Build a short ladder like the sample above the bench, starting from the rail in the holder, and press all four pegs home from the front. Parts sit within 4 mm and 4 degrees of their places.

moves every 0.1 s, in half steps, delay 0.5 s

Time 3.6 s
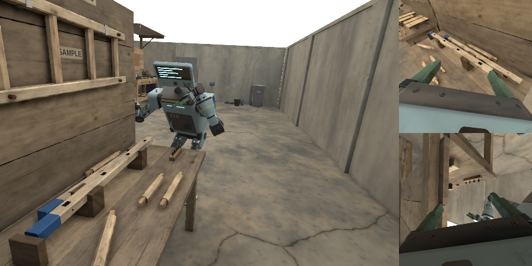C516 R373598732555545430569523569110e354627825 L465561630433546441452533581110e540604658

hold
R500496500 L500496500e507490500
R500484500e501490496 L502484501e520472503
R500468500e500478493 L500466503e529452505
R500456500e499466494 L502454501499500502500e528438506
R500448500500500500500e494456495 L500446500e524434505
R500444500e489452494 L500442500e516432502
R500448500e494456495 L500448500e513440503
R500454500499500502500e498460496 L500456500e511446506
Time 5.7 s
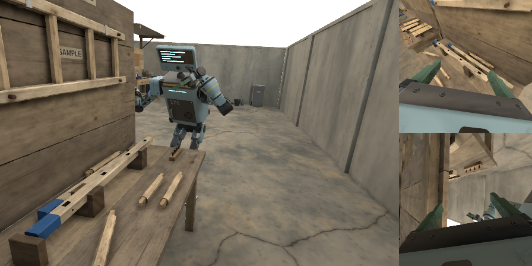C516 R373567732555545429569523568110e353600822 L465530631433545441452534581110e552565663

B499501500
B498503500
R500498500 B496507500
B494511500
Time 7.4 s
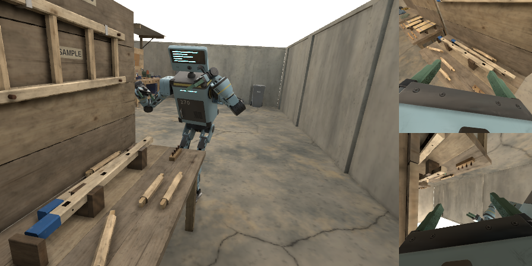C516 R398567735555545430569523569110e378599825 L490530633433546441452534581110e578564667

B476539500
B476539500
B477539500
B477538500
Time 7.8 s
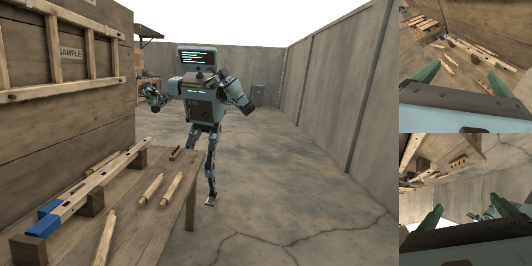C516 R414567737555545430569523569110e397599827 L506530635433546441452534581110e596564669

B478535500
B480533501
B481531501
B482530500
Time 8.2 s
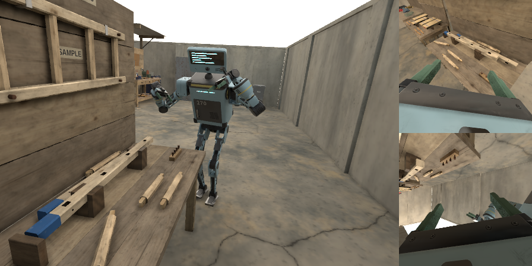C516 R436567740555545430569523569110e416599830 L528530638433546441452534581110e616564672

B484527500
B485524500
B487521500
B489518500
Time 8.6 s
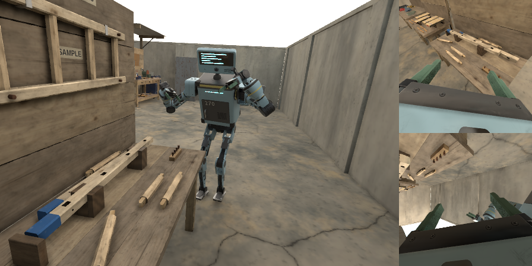C516 R454567742555545430569523569110e434599832 L547530641433546441452534581110e634564674

B492514500
B494510500
B496507500
hold
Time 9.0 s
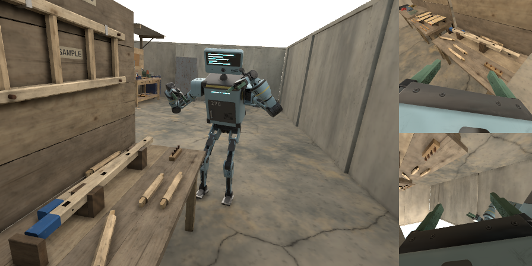C516 R468567743555545430569523569110e448599833 L561530642433546441451533581110e648564676

B500502501
B502504502
B504508503
B506513504
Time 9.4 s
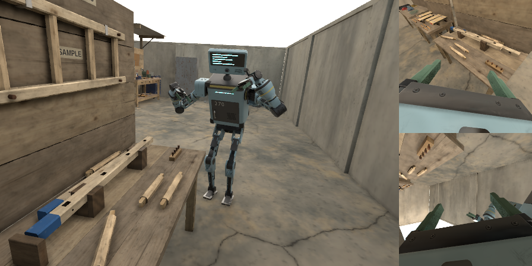C516 R475567744555545430569523569110e455599834 L568530643433546441451533581110e655564677

B508517506
B509520508
B511523509
B512526509
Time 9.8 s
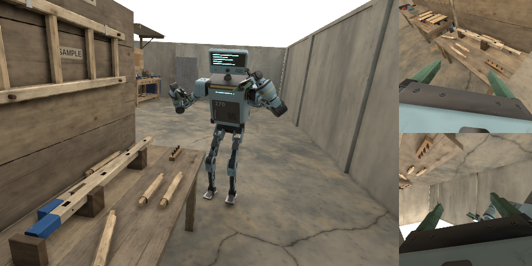C516 R476567744555545430569523569110e456599834 L569530643434546441451534581110e657564676

B514529510
B515532512
B516534513
B516536513
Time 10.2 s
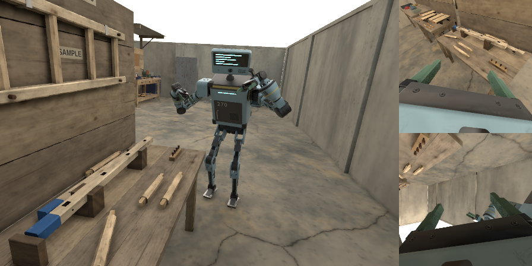C516 R482567736557545431567523570110e461599826 L577530637435546440450534580110e664563672

B517537513
B518538514
B518539515
B518539515
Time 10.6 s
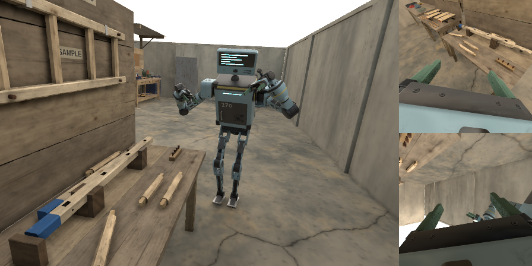C516 R493567723559545433565523572110e469599812 L591530627437546438447534578110e676563665

B518540514
B518539514
B518538514
B517536514
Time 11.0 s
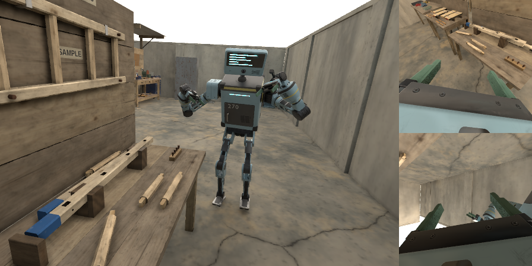C516 R507567707561545435562523575110e479599795 L609530615439546435444534576110e693563656

B516535513
B515533512
B515531511
B514529510
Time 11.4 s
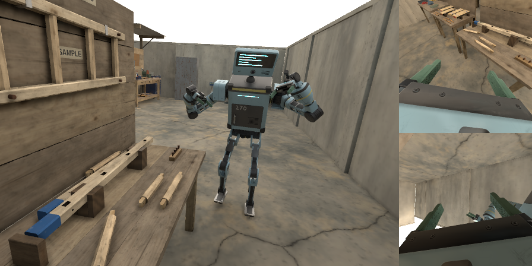C516 R524567690564545438559523577110e492599777 L629530602442546433441534574110e712563647

B512526509
B510522508
B508519507
B507515506
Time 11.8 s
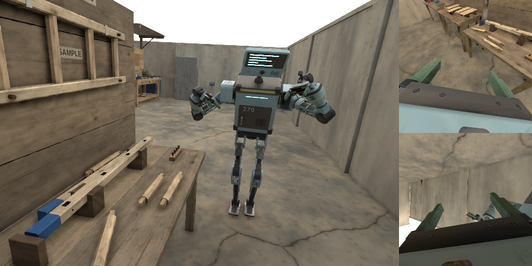C516 R537567677566545440556523579110e504599761 L646530593444546431439533571110e728563640

B506512505
B504508503
hold
B502501500
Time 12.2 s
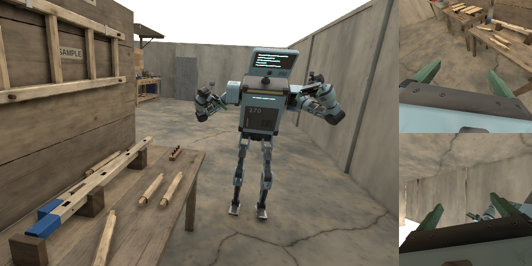C516 R551567665568545442554523581110e513599749 L662530585447546429436533569110e741564635

B505501498
B509502496
B514503493
B519504491
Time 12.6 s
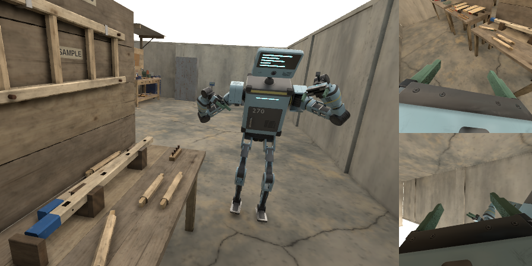C516 R556567660569545443552523582110e518599744 L669530581448546428435533569110e747564633

B524505489
B528506487
B533507485
B537507483
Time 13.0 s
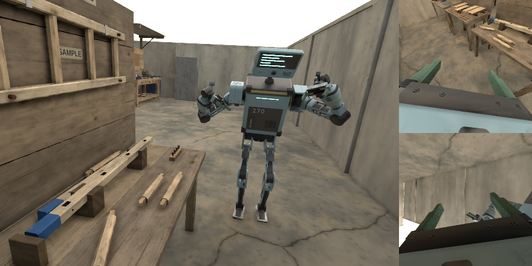C516 R556567659569545443553523582110e518599743 L668530580447546428436534569110e747564631

B541508481
B544509479
B548509477
B552510475
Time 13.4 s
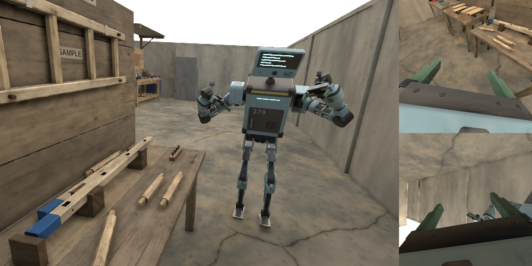C516 R554567652567545441555523580110e518599737 L663530569445546430438534571110e743563617

B556510474
B559511472
B561512471
B564512470
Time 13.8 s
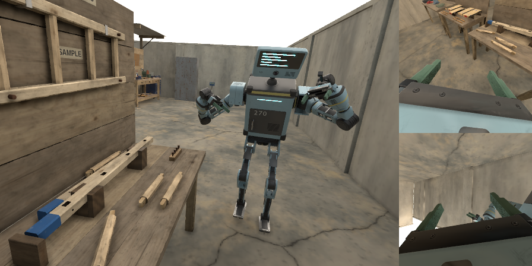C516 R549567640563545437560523577110e519599726 L654530551441546433442534574110e737563595

B567512469
B569512468
B570513467
B572513466
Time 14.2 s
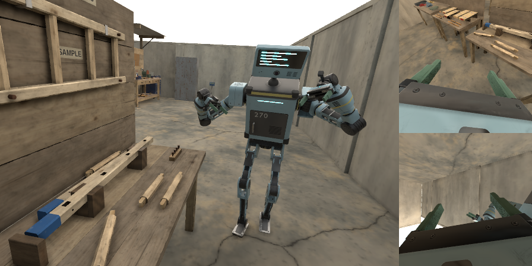C516 R542567623558545432566523572110e518599712 L639530526436546438448534578110e725563564

B574514465
B574514465
B574513465
B575513465
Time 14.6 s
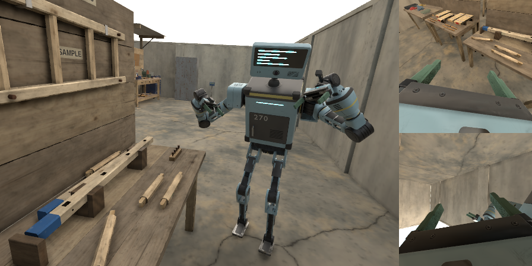C516 R532567604552545427572523565110e516599695 L620530499431546444455534583110e709563528

B575513465
B575514465
B574514465
B573513465
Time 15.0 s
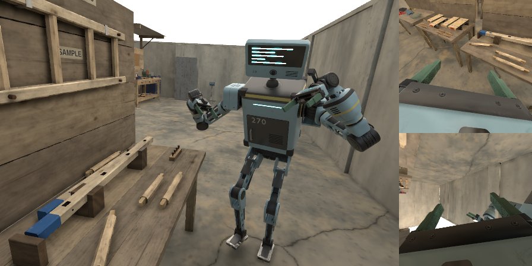C516 R518567585544545422578523558110e512599677 L595530471425546452464533587110e686563491

B572513466
B570513467
B569513468
B566512469
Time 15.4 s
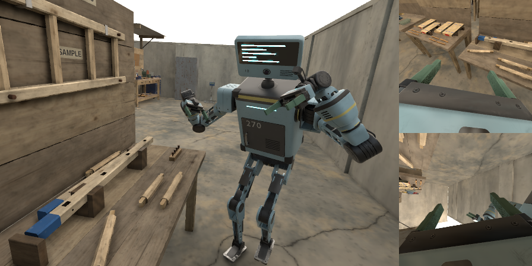C516 R502567566536545418584523549110e506599658 L567530445421546460474534590110e660563455

B565512470
B562511471
B559511472
B555511474
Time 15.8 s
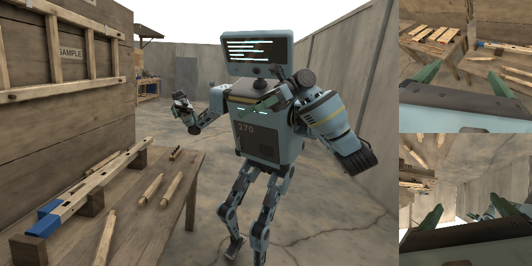C516 R485567550527545415589523540110e498599641 L537530423417546468483534593110e630563423

B552510475
B549509477
B545509479
B541508481
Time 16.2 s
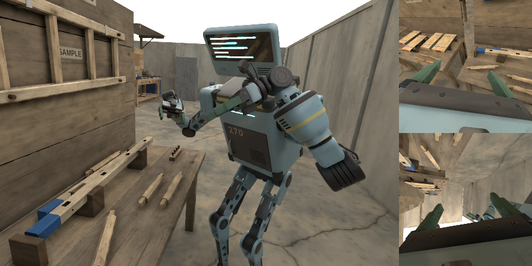C516 R468567537519545413592523532110e490599626 L508530405415546476491533594110e602563398

B537507482
B533507484
B529506486
B524505489
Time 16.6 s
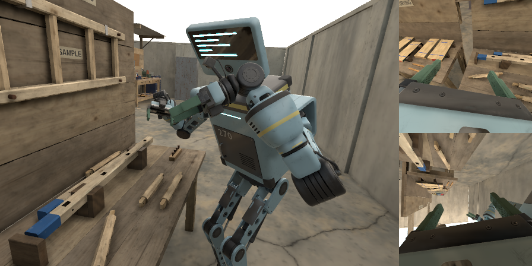C516 R456567528513545412594523526110e482599615 L487530394413546482498533594110e576563379

B519504491
B515503493
B510502495
B505501498
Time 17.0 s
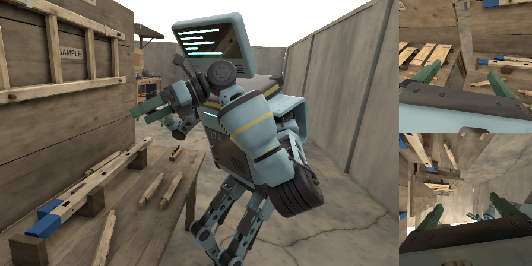C516 R443567521508545411595523520110e476599608 L466530386412546487504534594110e557563366

hold
hold
hold
hold
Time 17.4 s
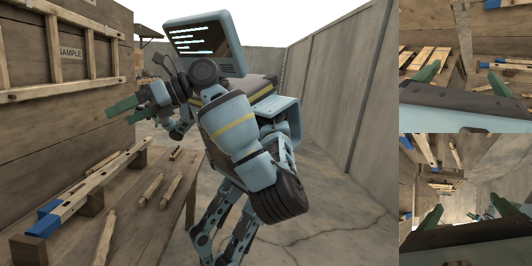C516 R437567518505545411596523517110e472599603 L456530382412546490506533594110e547563360

hold
R497498500495502494460
R492498504487506485460
R482496507476510472460
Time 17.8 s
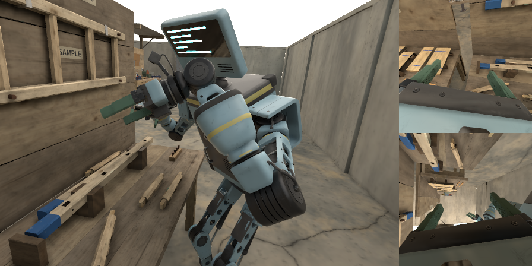C516 R436567518505545411596523517110e472599603 L455530382412546490507534594110e545563359

R476494509468514460460
R467492513459518451461
R464494518453520444500
R460494522451520442500
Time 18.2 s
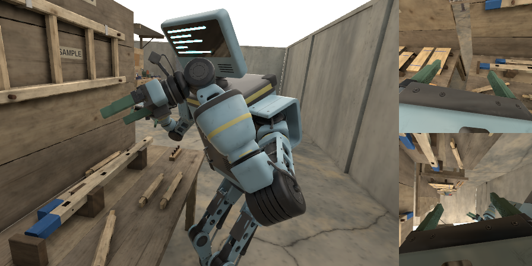C516 R436567518505545411596523517110e472600603 L455530382412546490507534594110e545563359

R456496524450522444500
R455498526449522445500
R455502529449522445500
R453502532449522445500
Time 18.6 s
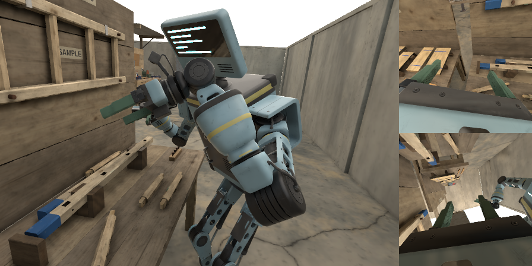C516 R432566520505525403600502506058e480608597 L455530382412546490507534594110e545564359

R453504535449522445500
R452506536449522445500
R452508539446522446500e549518449
R454510540445522447500e545516451
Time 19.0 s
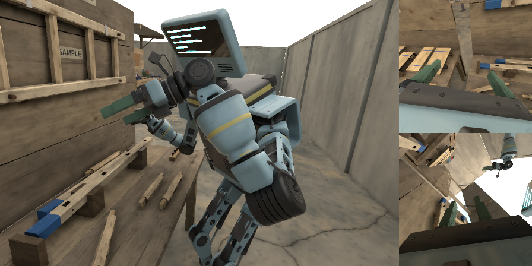C516 R423565525492487401592460498041e492617588 L455530382412546490507534594110e545564359

R456514542445520447500e540510460
R455518546443518449500e536504472
R455522549441518452500e529500485
R455526549438518453500e523498500
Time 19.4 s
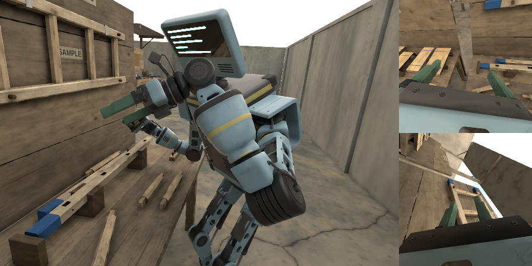C516 R412566533462457418565425509041e503623578 L455530382412546490507534594110e545563359

R455530549437516454500
R457532550436516456500
R455538552434518457500
R455542552435520460500
